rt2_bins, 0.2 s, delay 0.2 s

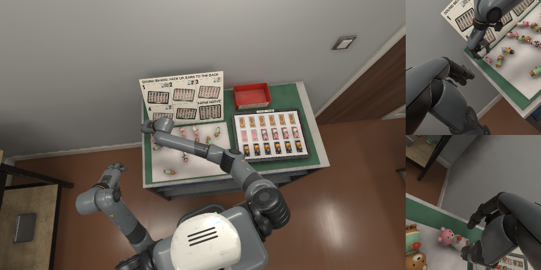R 663 69 943, 16 -5 -99, 59 80 5, 16, tips 16 23 123, 26 69 125, 6 44 75, -13 40 67. L 419 250 1111, 0 -1 -100, -89 45 0, 96, tips 17 13 122, 29 -106 123, 6 -107 125, -18 -107 121. Base. Camera 129 -19 2093, 33 -13 -93, -39 -92 -1

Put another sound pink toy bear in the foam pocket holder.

0 128 127 121 128 129 129 234 127 130 128 127 126 128 128 128 128 128 128 128 128 128 128 128 128 128 0 128 128 128 128 128 128 128 128 128 128 128 128 128 128 128
